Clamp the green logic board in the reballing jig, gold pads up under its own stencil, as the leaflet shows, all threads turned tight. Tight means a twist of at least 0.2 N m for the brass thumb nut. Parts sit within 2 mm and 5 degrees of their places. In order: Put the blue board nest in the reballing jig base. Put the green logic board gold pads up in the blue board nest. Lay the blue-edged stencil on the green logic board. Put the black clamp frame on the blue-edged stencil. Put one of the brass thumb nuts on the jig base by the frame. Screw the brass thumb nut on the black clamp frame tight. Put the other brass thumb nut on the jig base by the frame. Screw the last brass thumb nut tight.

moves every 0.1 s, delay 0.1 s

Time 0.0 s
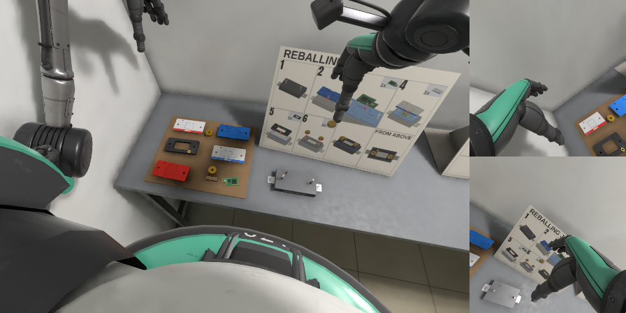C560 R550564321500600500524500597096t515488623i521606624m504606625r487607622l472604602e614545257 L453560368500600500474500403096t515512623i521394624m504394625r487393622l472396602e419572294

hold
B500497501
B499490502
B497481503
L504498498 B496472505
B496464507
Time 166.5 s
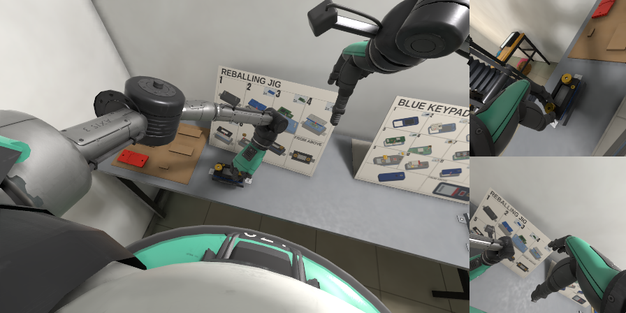C558 R551565325500600500524500597096t515488623i521606624m504606625r487607622l472604602e617537257 L508651325500600499582500557016t515468624i523437625m506436625r490457556l478458551e466559310

L500498501501519501500i498515495
L500498501500507501500
L500498501500501500500t503476490i498514495m501511495
Lt503477491
Lt503478492i498513496m501510496
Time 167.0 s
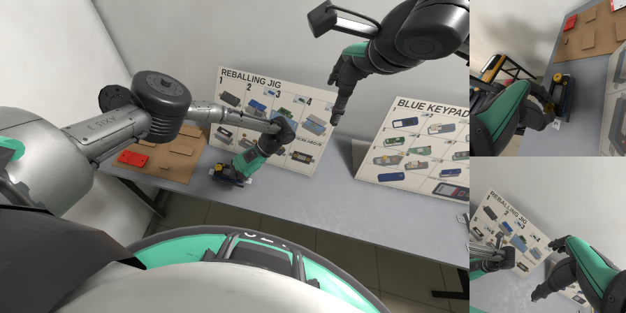C558 R551565325500600500524500597096t515488623i521606624m504606625r487607622l472604602e617537257 L508651325499600500591501541015t515467623i524438625m506437625r490457556l478458551e468557310

Lt502482493i498511496m500509496
L500498501500498500500t501492498i499504499m500504499
L500498501500497500500t501500500i499500500m499500500
L500498501500490499500t500501500i500499500m500499500
L499499501500480499500t501501500i500498500m500499500
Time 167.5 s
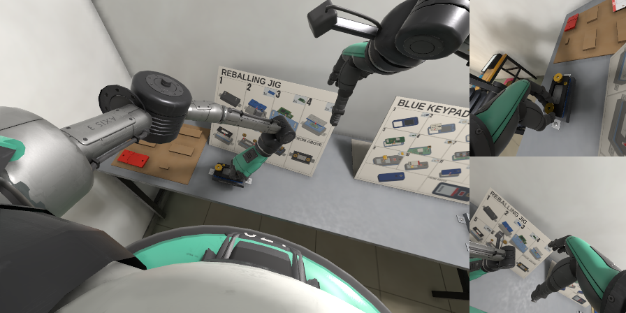C558 R551565325500600500524500597096t515488623i521606624m504606625r487607622l472604602e617537257 L508651325500600500589501546019t514469624i524436626m505434626r490457556l478458551e468557310

L499500500500466499500t500502499i500498499m500499499
L499500499500453499500t501505500i500495500m500497499
L499500499500446499500t501508500i499493499m501493499r500501502l500500503e476506503
L498501500500445500500t501506501i499495500m501495500r500502506l501502505
L499500499500445499500m501498500r500502504l501503505
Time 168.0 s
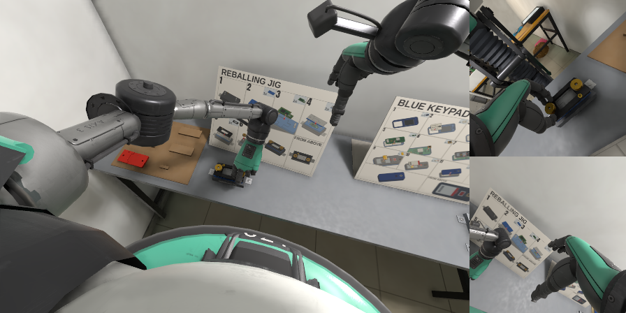C558 R551565325500600500524500597096t515488623i521606624m504606625r487607622l472604602e617537257 L507650326499600500524500597032t515476624i524429625m506428625r490458558l478459553e458561310

L499500499500445499500r500502506l501502505e449505500
L498500499501444499500r500501505l500500503
L499500498501444499500l500500502e442501492
L499500498500444498500l500500502
L500500498500445498500r500500501e450496487
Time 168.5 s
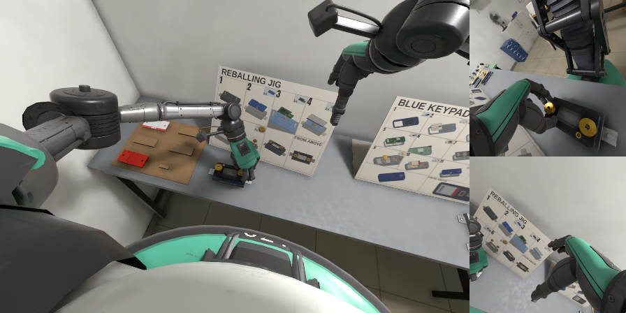C558 R551565325500600500524500597096t515488623i521606624m504606625r487607622l472604602e617537257 L507650325499600500429500570033t515477624i523429625m506429625r490460565l478461559e430562307

L499501498501451499500r500500501
L500500498501459499500
L500500498501464499500
L501500498501466499500e483496493
L501500498500467499500e484510484
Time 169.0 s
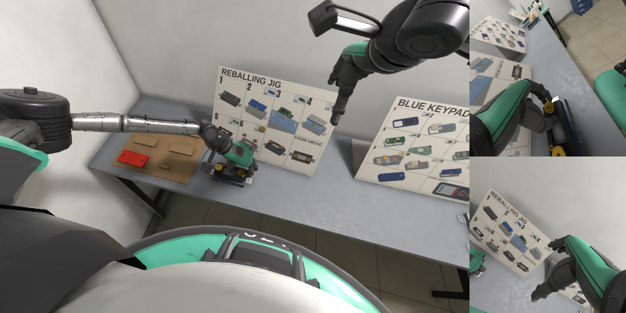C558 R551565325500600500524500597096t515488623i521606624m504606625r487607622l472604602e617537257 L507650325499600500400499500033t515477624i523429625m506429625r490460566l478461560e415559303

L501500497500467499500e485523475
L500500498501465500500
L500500500502460500500
L499500501502455500500m499503500
L501500500502450500500
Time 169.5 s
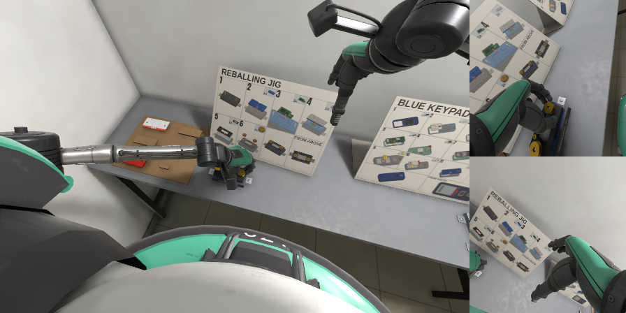C558 R551565325500600500524500597096t515488623i521606624m504606625r487607622l472604602e617537257 L507650324500600499423500436033t515477624i523429625m506429625r490460566l478461560e411573288

L501500500502446500500
L502499500501444500500
L501500500501444500500
L501500499501444501500m500499500e552528481
L501500498501444501500
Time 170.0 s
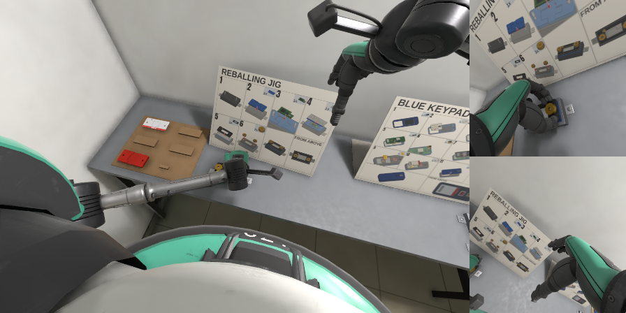C558 R551565325500600500524500597096t515488623i521606624m504606625r487607622l472604602e617537257 L508650325501600500514500401033t515477624i523429625m506430625r490460566l478461560e430592274

L502500498500453501500
L501500498500465501500e538505498
L500500498500480501500
hold
L500500499499499501500
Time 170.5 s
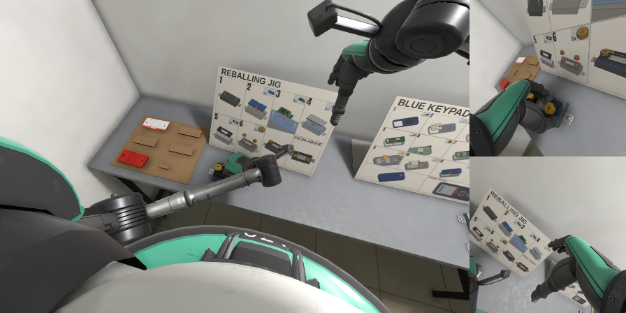C558 R551565325500600500524500597096t515488623i521606624m504606625r487607622l472604602e617537257 L508650325500600501564500423033t515477624i523429625m506429625r490460566l478461560e446595271

hold
Lt500499500i500501500m500502500
Lt500493500i500507500m500507500
Lt500489500i500512500m500511500
Lt500492498i500503499m500503499l501500499
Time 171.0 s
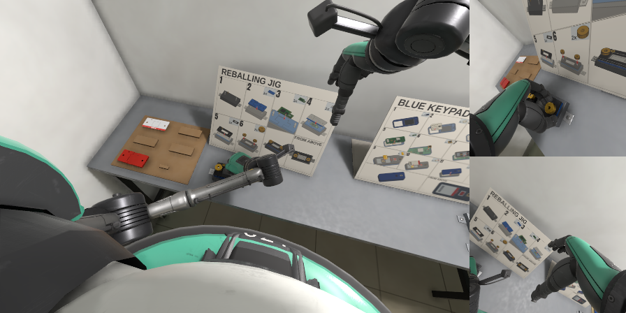C558 R551565325500600500524500597096t515488623i521606624m504606625r487607622l472604602e617537257 L508650325499600500564500423022t515472624i523434626m506435625r490460566l478461560e446595272

Lt501481494i499509497m500508496r500500497l501500498
Lt503470487i498514494m500513493l501500497
Lt504467484i498518493m499516492r500500497
L500499500500508500500t504467485i498519494m499516493r500500497l501500498
L500499501500518500500m499517493r500500497l501500498
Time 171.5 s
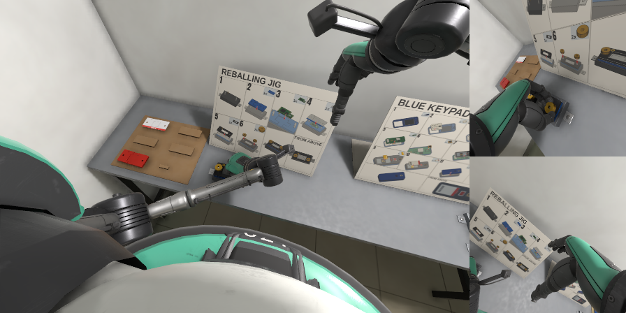C558 R551565325500600500524500597096t515488623i521606624m504606625r487607622l472604602e617537257 L508650324499600500560500420015t515466623i524435625m505437624r490460562l479461556e445595272

L499499501500531500500t505468485i497519493m500516493l500500498e466492509
L499500501500543500500t505467484i496518493r500500497l500500498
L498500501499549500500
L499500501499550500500r500499497l500499498e452476517
L499500501499550500500
